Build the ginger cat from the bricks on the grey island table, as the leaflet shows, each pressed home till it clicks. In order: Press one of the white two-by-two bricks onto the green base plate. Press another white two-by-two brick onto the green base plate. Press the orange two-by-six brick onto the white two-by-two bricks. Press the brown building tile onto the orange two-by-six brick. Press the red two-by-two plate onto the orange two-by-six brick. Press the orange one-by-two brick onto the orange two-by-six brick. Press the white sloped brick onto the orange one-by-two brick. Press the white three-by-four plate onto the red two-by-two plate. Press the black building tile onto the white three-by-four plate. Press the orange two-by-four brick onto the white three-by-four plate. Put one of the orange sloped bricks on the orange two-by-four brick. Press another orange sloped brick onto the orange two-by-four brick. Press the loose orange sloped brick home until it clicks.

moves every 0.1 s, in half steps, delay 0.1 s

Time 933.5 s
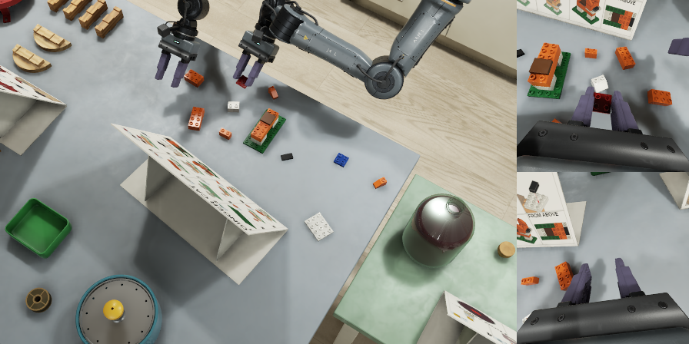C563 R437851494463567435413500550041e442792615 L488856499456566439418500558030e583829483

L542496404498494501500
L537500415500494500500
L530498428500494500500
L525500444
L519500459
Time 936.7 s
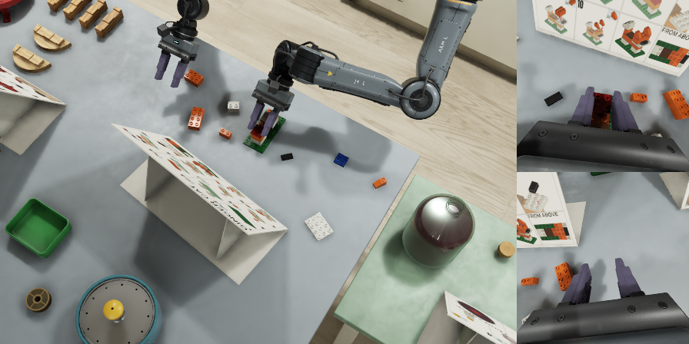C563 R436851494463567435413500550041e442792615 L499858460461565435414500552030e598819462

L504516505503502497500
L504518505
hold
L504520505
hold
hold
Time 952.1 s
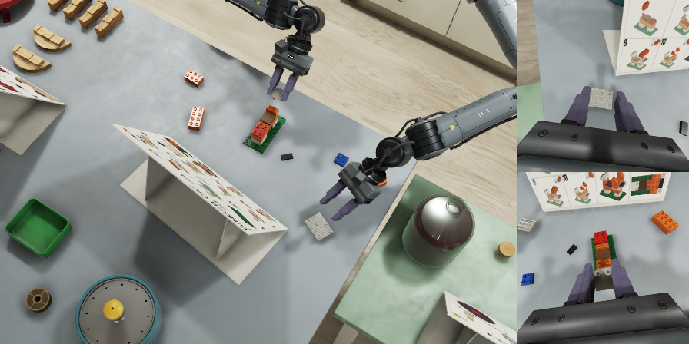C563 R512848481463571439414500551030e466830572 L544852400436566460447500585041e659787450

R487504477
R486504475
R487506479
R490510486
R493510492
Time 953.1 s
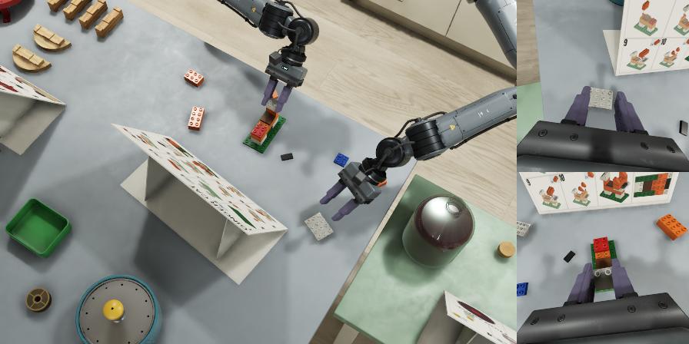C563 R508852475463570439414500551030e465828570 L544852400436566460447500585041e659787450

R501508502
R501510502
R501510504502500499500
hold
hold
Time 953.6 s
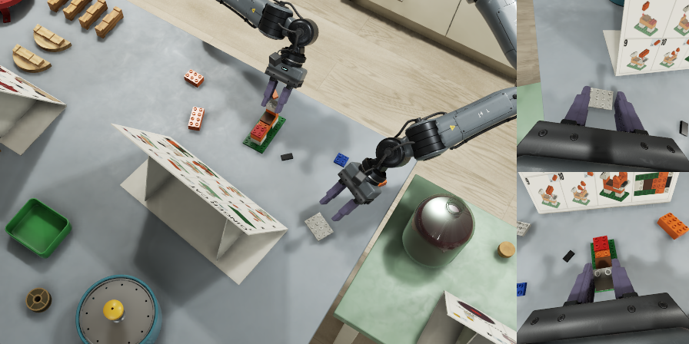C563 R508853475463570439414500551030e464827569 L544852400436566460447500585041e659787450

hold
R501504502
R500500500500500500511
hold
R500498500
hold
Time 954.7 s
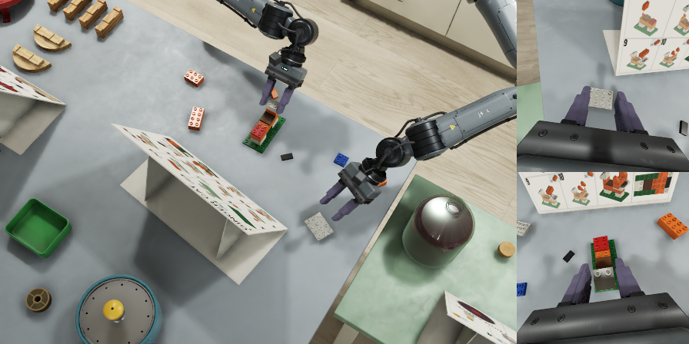C563 R508853475463570439414500551041e464827569 L544852400436566460447500585041e659787450

R497462503
R486446509
R460450527500496500500
R436462543500494500500
R422478553500492500500
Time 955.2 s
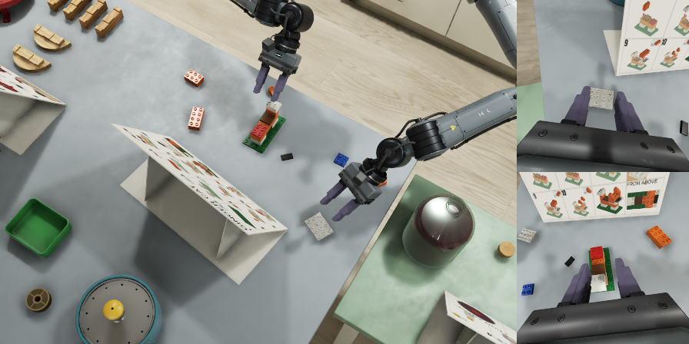C563 R502841479465571438413500549041e470834577 L544852400436566460447500585041e659787450

R422492551500490500500
R430500545498490501500
R442502537498492501500
R447502533499494502500e645534537
R456508526e643520508
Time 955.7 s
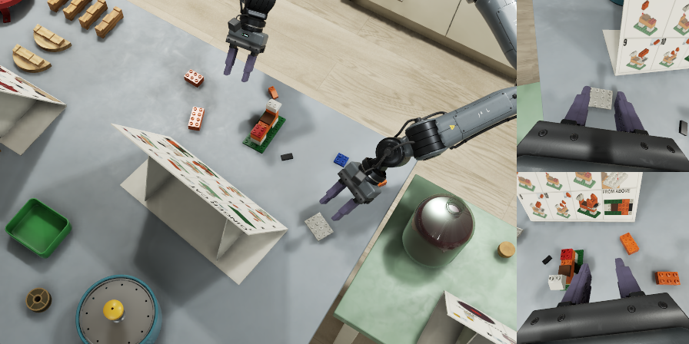C563 R483840492471571436409501542041e496845604 L544852400436566460447500585041e659787450

R462512520499498502500e651508474
R467512516501498502500e655496440
R479520515500498500500e621488438
R490526509500498500500e557490474
R493518504e511498501
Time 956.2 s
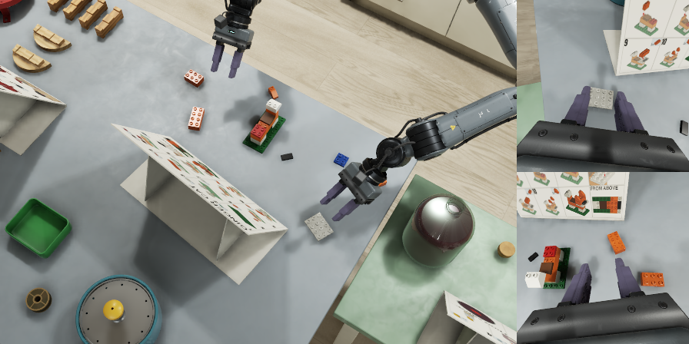C563 R475844496473570435408500539041e539846595 L544852400436566460447500585041e659787450

hold
hold
hold
hold
hold
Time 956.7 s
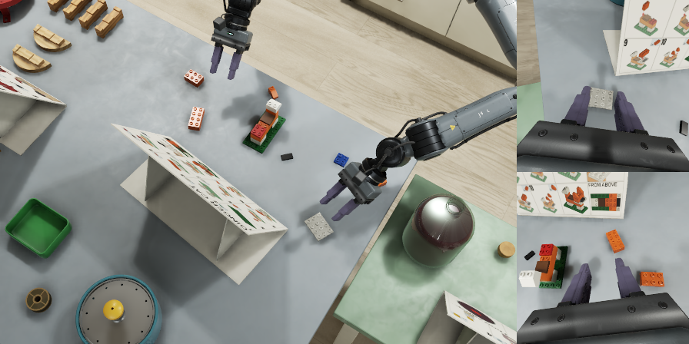C563 R475846497473571435408500539041e540846595 L544852400436566460447500585041e659787450

L498506501e497494497
L498514501e493484492
L498518501e491482490
L501520502e493484492
L502516501e494486494
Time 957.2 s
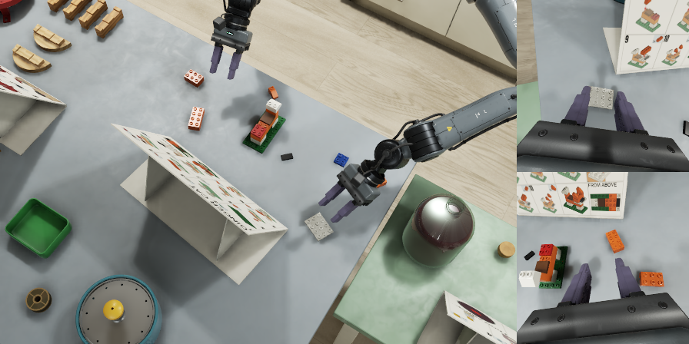C563 R475846497472570435408500539041e540846595 L543855400436566460447500585041e657785448

L504508499e497492497
hold
hold
L500500500
hold
L495508497500500500538
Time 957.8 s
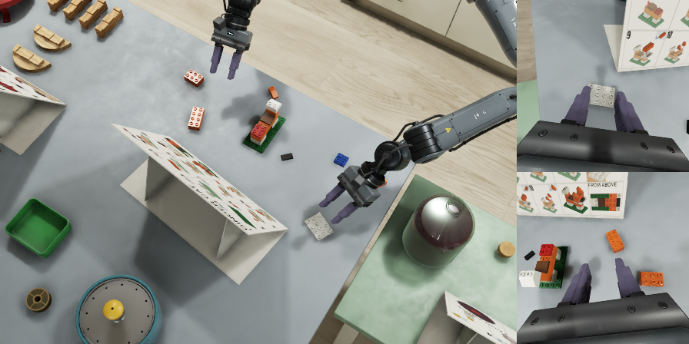C563 R475846497472571435408500539041e540846595 L544857400436566460447500585041e656783447

L487526491
L482540489
L480542489
L485538492
L493532496
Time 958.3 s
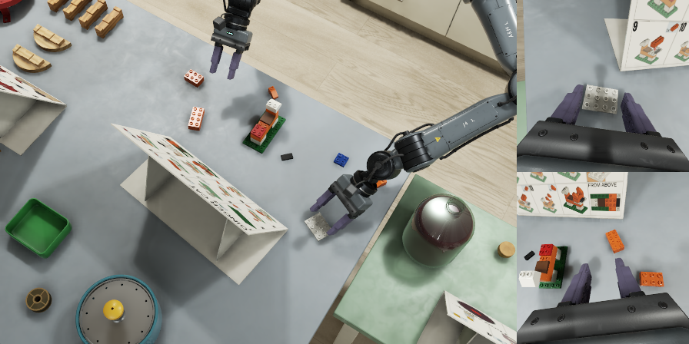C563 R475846497472571435408500539041e540846595 L540865397436566460447500585071e651787446

L498524499
hold
hold
L500500500500500500472
L500500500
hold
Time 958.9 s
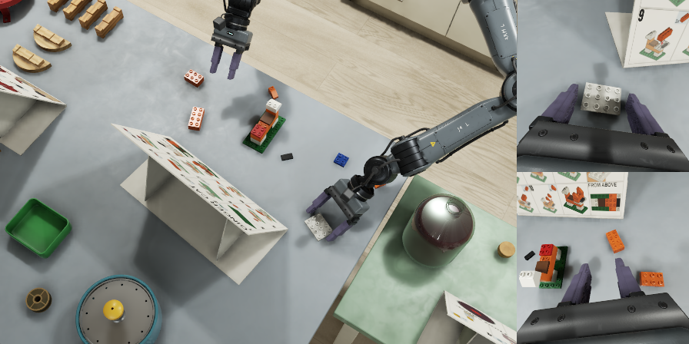C563 R475846497472570435408500539041e540846595 L539869397436566460447500585079e649790446

hold
hold
hold
hold
hold
L495476510500498500500
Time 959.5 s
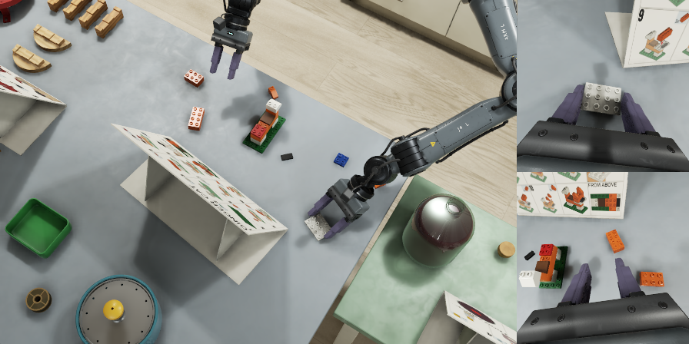C563 R475846497472571435408500539041e540846595 L539869397436566460447500585062e649790446

L487452525500494500500
L477442547500490500500
L466444567500486500500
L461454577500484500500
L456462582500482500500e460500487
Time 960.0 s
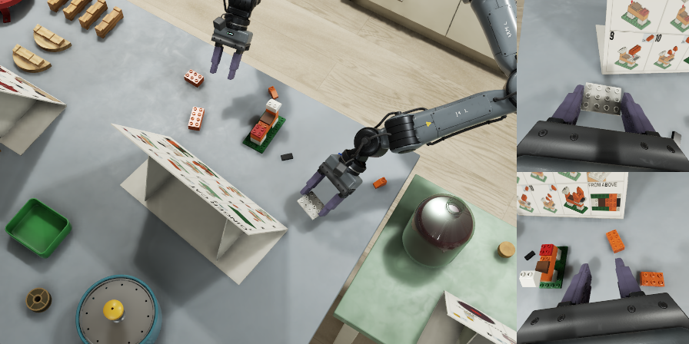C563 R475846497473571435408500539041e540846595 L533856409440566455440500580062e649787446

L455474585500482500500
R500500500 L454486587499484498500
L455496591499484498500
L455500591500482500500
L455502591502482499500
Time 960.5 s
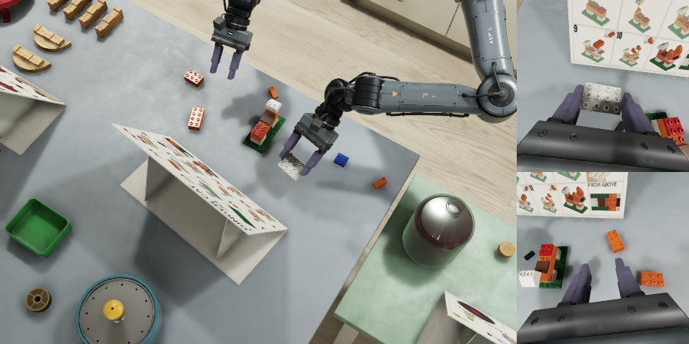C563 R475846497472571435408500539041e540846595 L521851434448565445427500569062e634792443

L454502589502484499500
L454500587500484500500
L457500584499484498500e421648618
L466504573499486498500e445614613
L475506562499488498500
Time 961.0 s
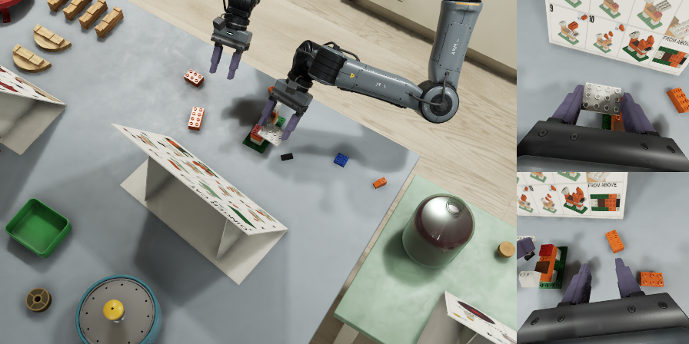C563 R475846497472571435408500539041e539846596 L508851458457566439418500557062e609822461

L479500546498490501500
L481502535500494500500
L489502520
L498502507
hold
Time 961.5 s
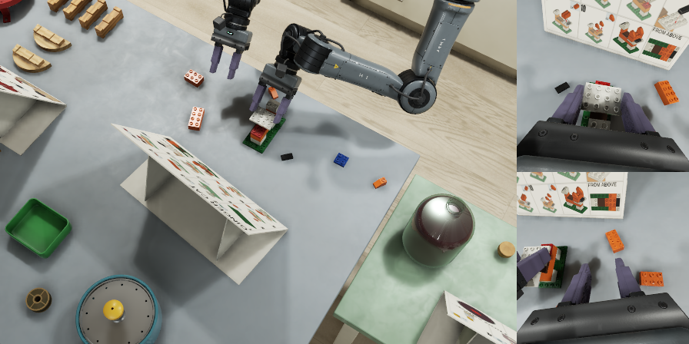C563 R475846497472571435408500539041e540846595 L504851468461566436415500552062e600831475

hold
hold
hold
hold
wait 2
L491500486
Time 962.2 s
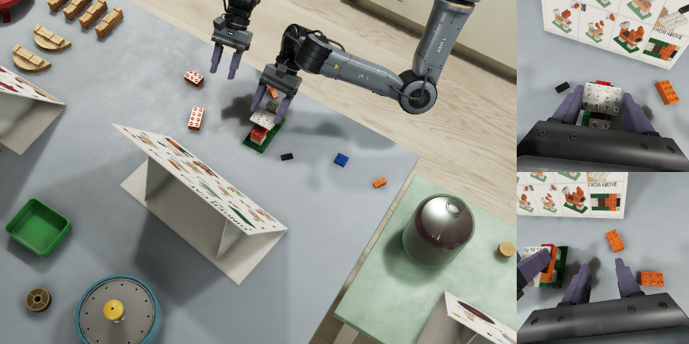C563 R475846497472571435408500539041e540846595 L504851468461566436415500552062e600831475

L483502472500498500500
L479504467
L481506472
L488510481
L492512488
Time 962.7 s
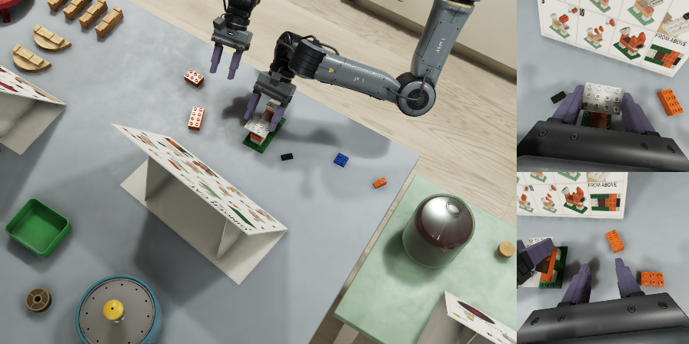C563 R475846497472570435408500539041e540846595 L500852461462566435414500551062e597825469

L496512495
L499510498
L500508500
L501506502
L501508502
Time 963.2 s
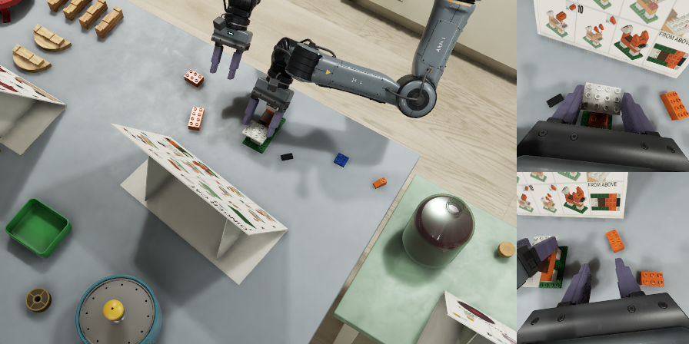C563 R475846497472571435408500539041e540846595 L499855460461566435414500552062e596821465

L501512502502502499500
hold
hold
hold
L501510502
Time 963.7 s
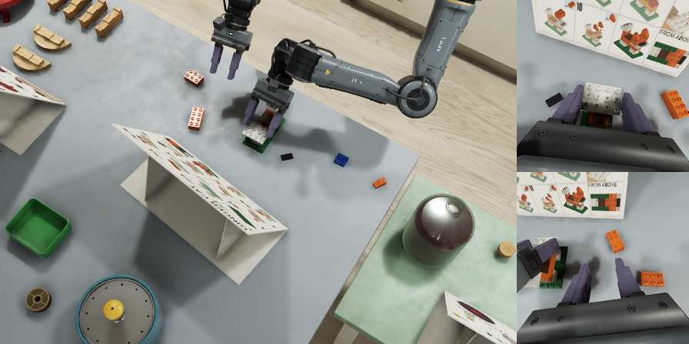C563 R475846497472570435408500539041e540846595 L499856460461566436415500552062e596820464

L501514504
L501514504
L501516504503502497500
L501518504
hold
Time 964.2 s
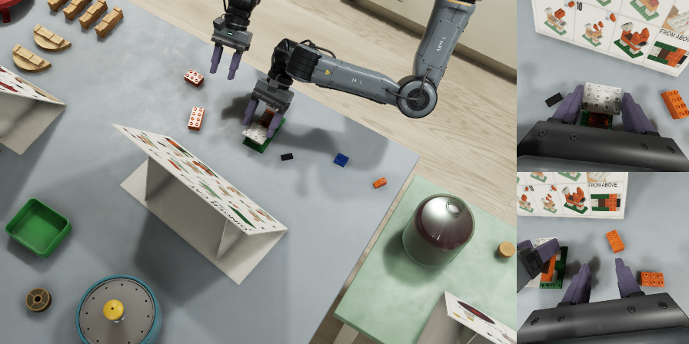C563 R475846496472570435408500539041e540846595 L499856460461566436415500552062e596820464

hold
L501508502502500499500
L500500500500500500511
hold
hold
hold
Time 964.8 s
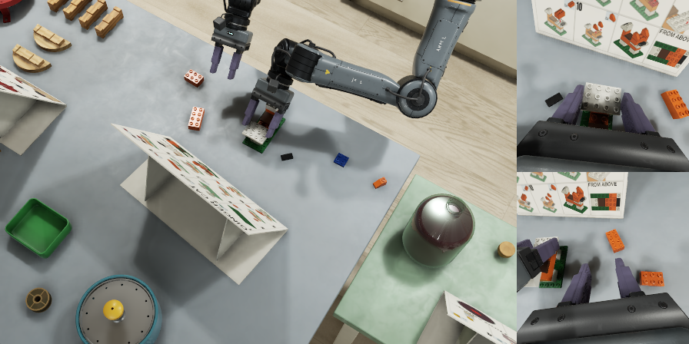C563 R475846497472571435408500539041e540846595 L499856460461566436415500552064e596820464

hold
L500498500
hold
L498492501
L502482499500502500500
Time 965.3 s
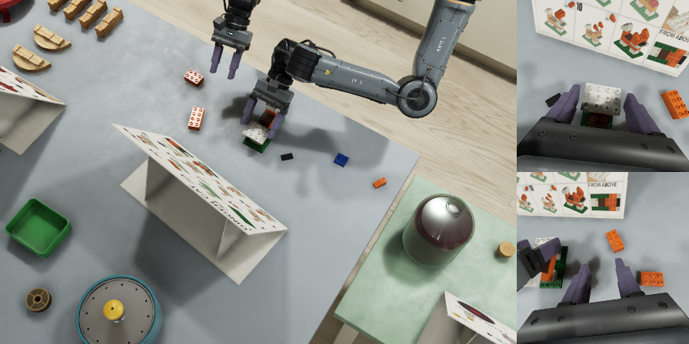C563 R475846497472570435408500539041e540846595 L499856460461566436415500552073e596820464

L513474494502512499500
L527472485502522499460
L535476479501532498460
L541482477501536498460
L544492478501538498500
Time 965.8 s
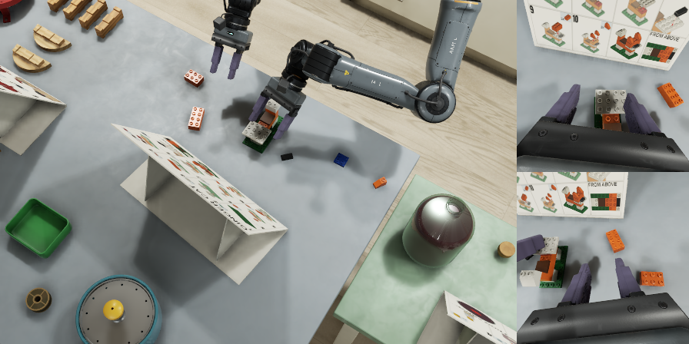C563 R475846497473571435408500539041e540846595 L505849456450567445426500568073e605817458

L546502480503538497500
L543516483505538496473
L539528484504540499500
L535534485502540499500
L533536486501538498500
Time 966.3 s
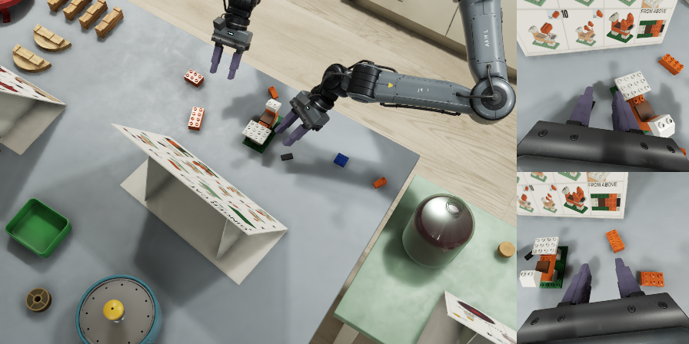C563 R475846497473570435408500539041e540846595 L517853451436570468455500589033e632796444

L528536487502532499500
L522532491502524499500
L515520495500514500500
hold
L500502500
